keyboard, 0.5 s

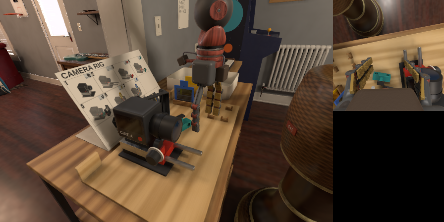R 101 270 411, 0 100 0, -60 0 -80, 101. Camera 394, -3 50 87, 100 6 0

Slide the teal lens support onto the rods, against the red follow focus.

> a51 f9 w77 e11 z6
